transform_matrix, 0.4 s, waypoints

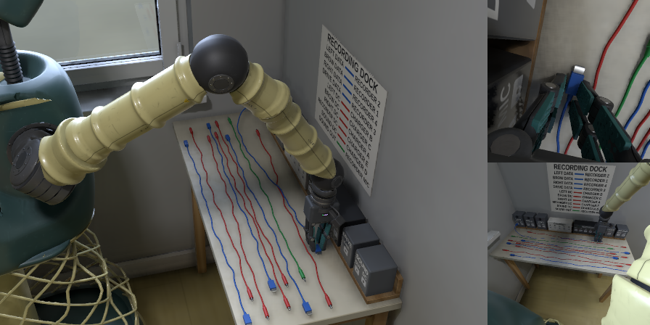R 717 -400 778, -6 1 -100, -99 14 6, 20. Base. Camera 76 -1419 1904, 31 75 -59, 92 -38 0
matrix: -0.140 -0.989 -0.055 0.717 -0.990 0.140 0.007 -0.400 0.001 0.056 -0.998 0.778; gripper: 0.020
base: 0.000 0.000 0.000

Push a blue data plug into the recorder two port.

matrix: -0.139 -0.990 -0.002 0.715 -0.990 0.139 0.002 -0.400 -0.002 0.002 -1.000 0.775; gripper: 0.019
